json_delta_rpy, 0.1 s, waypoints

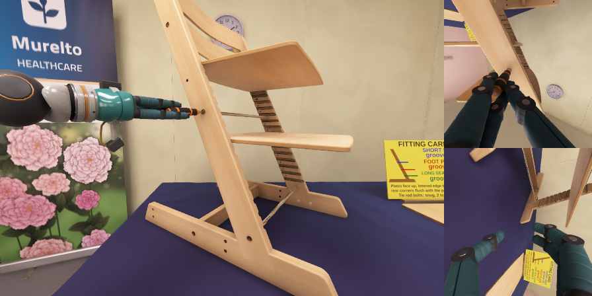R 486 -388 222, 83 25 -49, 47 15 87, 46, tips 0 -32 145, 12 31 147, -12 32 146. L 615 174 397, 83 -55 1, 55 83 8, 0, tips 0 -14 147, 12 -43 157, -12 -14 157. Base. Head 5 7. Camera 201 9 362, 99 9 -13, 9 -100 0

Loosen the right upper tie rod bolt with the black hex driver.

{"right": {"position": {"x": -0.7, "y": 0.2, "z": 0.6}, "rotation": {"roll": 0.0, "pitch": -0.8, "yaw": 0.0}, "thumb": {"thumb_x": 0.0, "thumb_y": 0.3, "thumb_z": 0.1}, "index": {"index_x": 0.0, "index_y": -0.2, "index_z": 0.0}, "middle": {"middle_x": 0.0, "middle_y": -0.2, "middle_z": 0.0}}, "left": {"position": {"x": 3.1, "y": -5.0, "z": 5.1}, "rotation": {"roll": 0.1, "pitch": 0.4, "yaw": -1.6}, "thumb": {"thumb_x": 0.0, "thumb_y": -44.9, "thumb_z": -43.9}, "index": {"index_x": 0.0, "index_y": 63.0, "index_z": -13.0}, "middle": {"middle_x": 0.0, "middle_y": 3.1, "middle_z": -0.1}}, "base": {"forward": -0.2, "left": 0.2, "turn_left": 0.0}, "head": {"pan": -0.1, "tilt": 0.0}}
